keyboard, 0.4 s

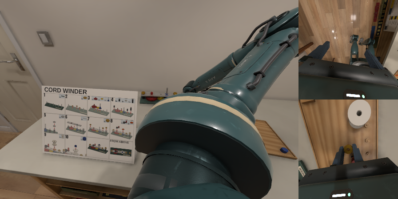R 254 450 444, 30 95 -4, -14 0 -99, 27. L -374 152 -242, 0 100 0, 41 0 91, 110. Base. Head -66 34. Camera 491, 0 56 83, 100 0 0

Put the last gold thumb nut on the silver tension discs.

R> r56 w28 q10 x11
